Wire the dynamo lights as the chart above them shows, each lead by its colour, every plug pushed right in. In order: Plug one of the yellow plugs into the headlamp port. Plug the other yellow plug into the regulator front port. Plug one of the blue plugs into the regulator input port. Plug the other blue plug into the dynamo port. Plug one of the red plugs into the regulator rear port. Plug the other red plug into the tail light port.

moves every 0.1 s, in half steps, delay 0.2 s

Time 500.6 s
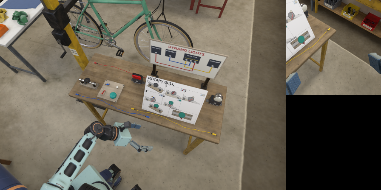C561 R492709307574567508540465415138e417634221

hold
B503499503
B512497510
B523494519
B534491529
B544488538
B553486544
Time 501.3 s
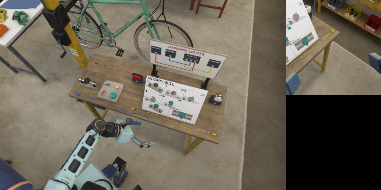C561 R495709316573567512545465418138e425634226

B559485549
B563485552
B564485554
B562486553
B558486550
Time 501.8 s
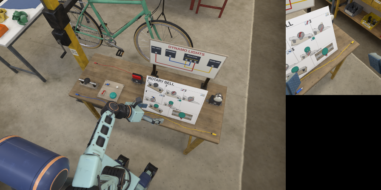C561 R505709347570567525559465427138e453634246

B552487544
B546488539
B536491531
B526493522
B514496512
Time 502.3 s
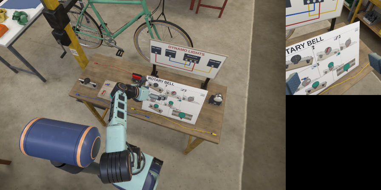C561 R509709377565567536570465438138e473634268

hold
hold
B500500500
R502502500500502500500
R506504501503506504500
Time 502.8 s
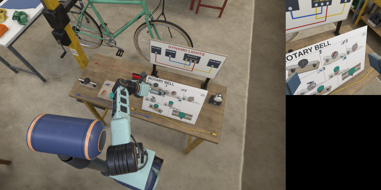C561 R508709380564567537572465440138e476634271

R510506499507512507500
R518512498510522513500
R526516497514530516500
R532520496519538520500
R537524493521544523500
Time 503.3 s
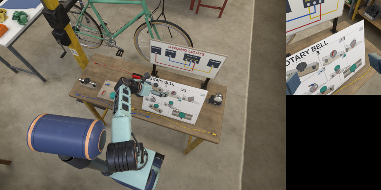C561 R512711380563570532564476426138e475633274

R543526492526552527500
R549528489530560526500
R555532487532570528500
R558532484534574528500
R564534481538580525500
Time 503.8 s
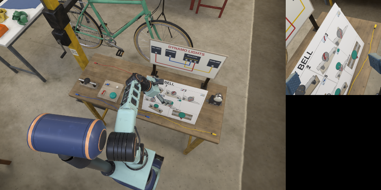C561 R525719377558579519517510402138e475632282

R568534477542588525500
R571536474541592523500
R575536472541596521500
R576536466541600519500
R576534464540602515500
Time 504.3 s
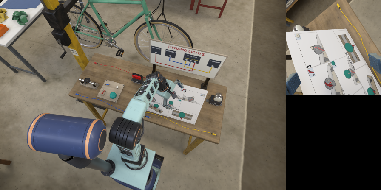C561 R544728371548588504435539434138e478632294

R579532459540604513500
R578532453540602509500
R578530449537600505500e536508526
R576530448535598505500e539508523
R573528446533596504500e539510521
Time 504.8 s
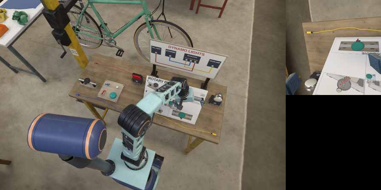C561 R566738359537593496413536533138e486634304

R568524447528590500500e535510518
R563522443526586499500e534510514
R559522444524580499500e534510510
R551520447522572497500e531508508
R548518449520564497500e527508506
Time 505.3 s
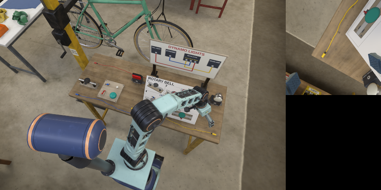C561 R584745344530595493470516594138e497637308

R541514456516556498500e525508505
R533512463512546496500
R524508471510536497500
R517506478508526497500
R510504485504514497500
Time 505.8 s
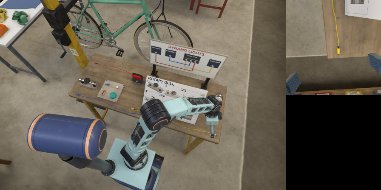C561 R595748333528596492520502598138e503639310

hold
R500500500500502500500
R500500500
hold
R500500500500498500460
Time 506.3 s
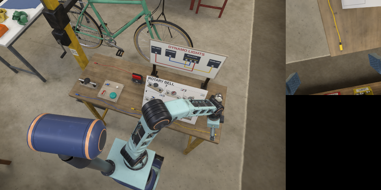C561 R596749331528596492527500596138e504639310

R509516505500500500460
R519540510500504500460
R532568516500506500460
R543588520500508500460
R547596520500508500460
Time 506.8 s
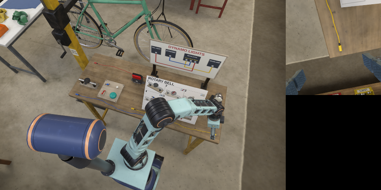C561 R600757333528596492529500596106e510643315

R545590518500508498460
R536582511500504498460
R527568504502500498465
R520556497502500498500
R514544496e529524502
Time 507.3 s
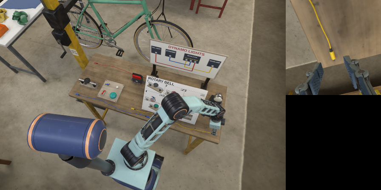C561 R611781336527596490535501594034e526657326

R508526499
R504510497
R500500500
hold
hold
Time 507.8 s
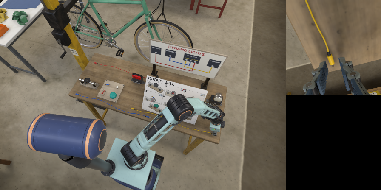C561 R613787336527596490535500594028e530661326

hold
R500502500
R498506500
R496508499
R496508499
R496510499
R496510499
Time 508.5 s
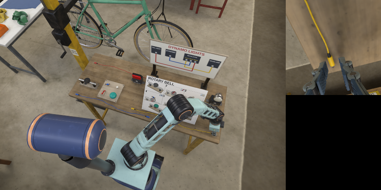C561 R612788336528596490535500594028e530661327

R496510499
R496510499
R498510498
R500510498
R500508498
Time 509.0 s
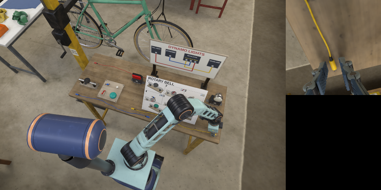C561 R611791335528596490535500594028e531662327

R502508498
R506508497
R508508497
R506508497
R500500500
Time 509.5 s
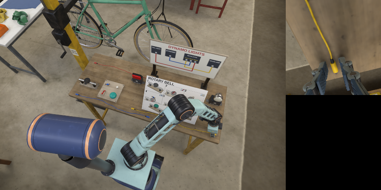C561 R612793335528596490535500594028e533664327

hold
hold
hold
hold
hold
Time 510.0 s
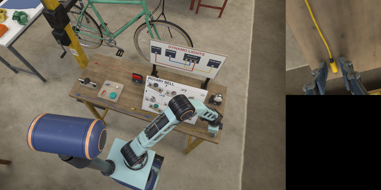C561 R612793335528596490535500594028e533664327

R500500500500500500472
hold
R502500500
hold
R500500500
hold
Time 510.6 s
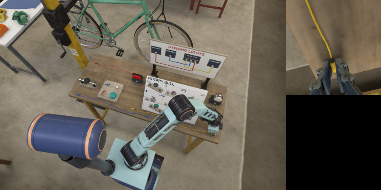C561 R612793334528596490535500594011e533664327

R500498500
R500490500
R500480500
R500466500
R500460500
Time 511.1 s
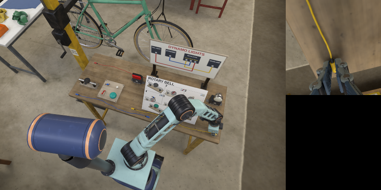C561 R612791335528596490535500594010e532662327

R500464500
R500476500
R500488500
hold
hold
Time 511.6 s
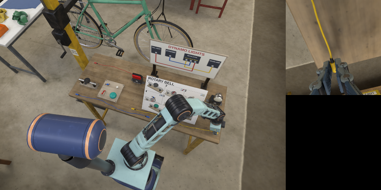C561 R612784335528596490535500594010e528658325

hold
R520488495500494500500
R543476490500490502500
R565464485500486502500
R579458483500482500500
R585454485500480500500
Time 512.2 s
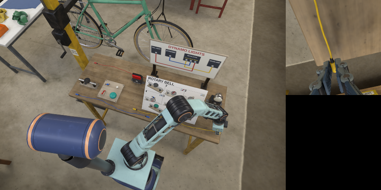C561 R618780333527596491530500595010e532659321

R588452482500480498500
R588452482502480498500
R588452482502478498500
R589452484500478500500
R582456491500478500500
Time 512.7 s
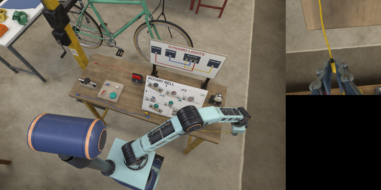C561 R642767328528596497511500599010e544667311

R561466506500470498500
R532482526500462498500
R502498544500456500500
R479510555500454500500
R466518561500452500500
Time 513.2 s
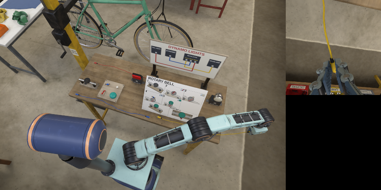C561 R657758330528596505482501598010e553678307

R458518562500454502500
R454524563501454504500
R452526563500454502500
R446530566502454502500
R441534568502456502500
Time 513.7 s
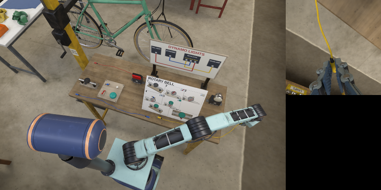C561 R647763347522596516442500581010e550675308

R433540570502456500500
R425544573504456499500
R424546569504454499500
R434544561504458499500
R449542553502470500500
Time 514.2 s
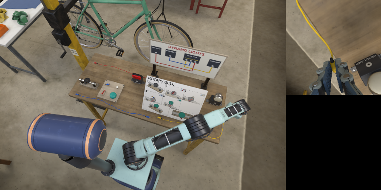C561 R629774366514596525413500550010e548672309

R466540545502486500500e510518511
R482536535
R495530523500498500500
R500516512
hold
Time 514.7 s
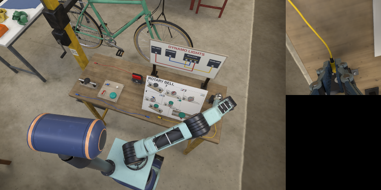C561 R619785378510595529406500533010e550676312

R502500498
hold
hold
hold
R505498509498502502500
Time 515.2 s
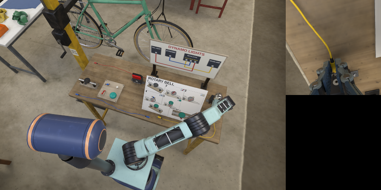C561 R619786379510595529405500532010e550677313

R511498519496502503500
R515498522
R515498520496500499500
R510500515
R504504516
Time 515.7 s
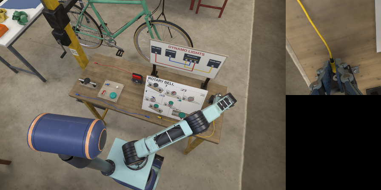C561 R622786383509596526406500533010e551682317

R506504513
R506504511
R506500515
R509498523
R513498535
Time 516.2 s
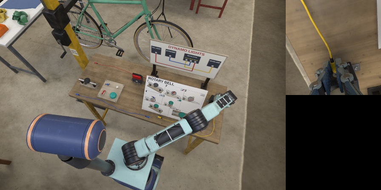C561 R623786385508597525406500533010e552684320

R515496540
R512496533504502497500
R512498531
R509498523
R508500515
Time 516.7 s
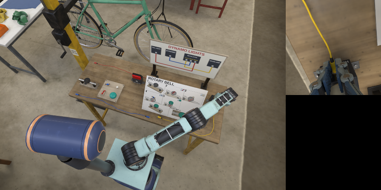C561 R623786387507597522406499533010e552688323

R506500513
hold
hold
R503500508506500497517
R500496500
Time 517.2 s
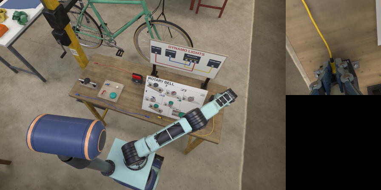C561 R623786387508597524406500533010e552686322

R496478488502500500500
R496450484500502500500
R493430477499508496500
R489420465497516490500
R490404455496524486500
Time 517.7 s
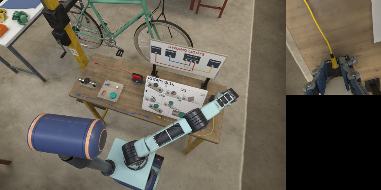C561 R622777385511596526407501536028e548678318

R485396451494528485500
R479392450494532483500
R472392455494532483500
R461392467494532483500
R449396479493534481500
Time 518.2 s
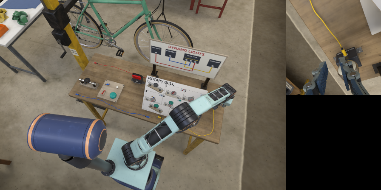C561 R617749372531594516421516559028e527653315

R436402488491534481500
R427404498491534481500
R422410506492534483500
R418416517492534483500
R415428529491536481500
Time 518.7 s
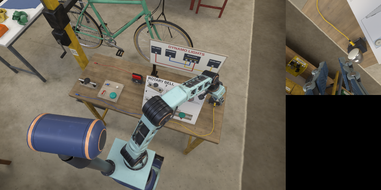C561 R599722369550587498447532578028e501639314

R411440544493536479500
R409458561493538479500
R409474575491538479500e494528575
R415492586491536479500
R421506589493534481500
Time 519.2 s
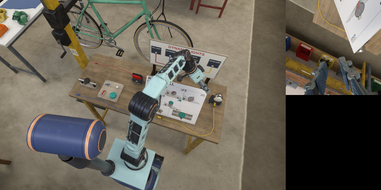C561 R575708382560576475482543588028e492640323

R422514593493532481500
R420518595493532481500
R429520586494530483500
R435522573494528485500
R445536544494520489500
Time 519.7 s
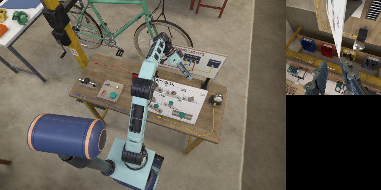C561 R554711406561563452517548586028e489661354

R457554514497510492500
R475554491
R488544483
R494526489
R497510496
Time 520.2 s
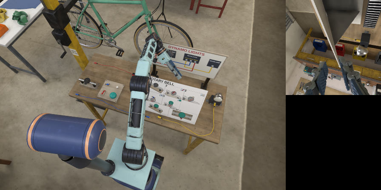C561 R545722409560558445528549582028e486671362

hold
hold
R497516494
R494532489
R494538485
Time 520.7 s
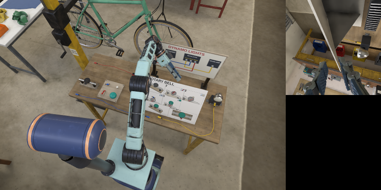C561 R545725408559559445528549583028e486670362

R494536483500498500500
R494532483
R494528485500500500500
R497516492
hold
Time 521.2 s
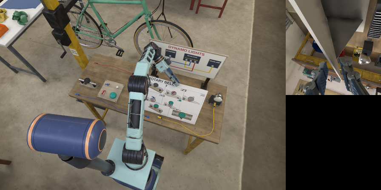C561 R543734404560558445528549583028e484667360

hold
R500500500500500500472
hold
hold
hold
hold
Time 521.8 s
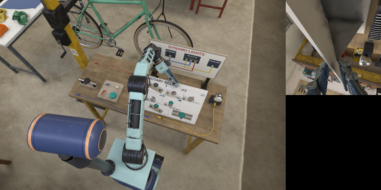C561 R543735404560558445528549583011e484667360

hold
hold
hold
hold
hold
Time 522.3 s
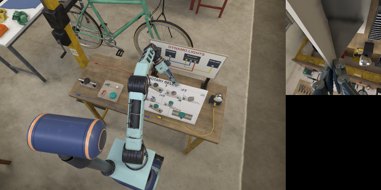C561 R543735404560558445528549583002e484667360

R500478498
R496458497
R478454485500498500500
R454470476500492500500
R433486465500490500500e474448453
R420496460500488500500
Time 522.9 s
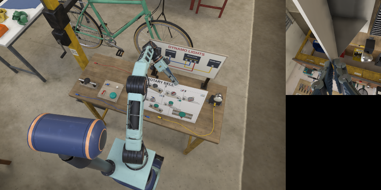C561 R538727401562558447525549584006e481661355

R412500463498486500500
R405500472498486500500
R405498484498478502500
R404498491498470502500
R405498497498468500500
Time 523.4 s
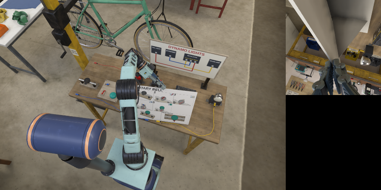C561 R514727393570558458511548587002e471649342

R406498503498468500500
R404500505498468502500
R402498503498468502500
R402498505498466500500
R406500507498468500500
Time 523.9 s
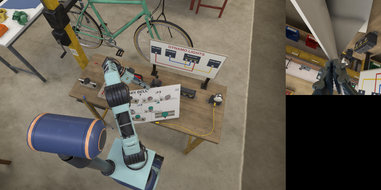C561 R487726393579558482483549586002e462645333

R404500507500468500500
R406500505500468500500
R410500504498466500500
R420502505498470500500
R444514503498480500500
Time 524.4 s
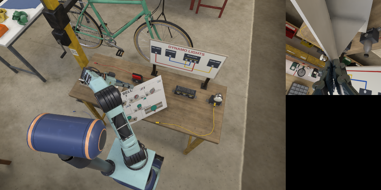C561 R462727394581558508457549576002e454644329

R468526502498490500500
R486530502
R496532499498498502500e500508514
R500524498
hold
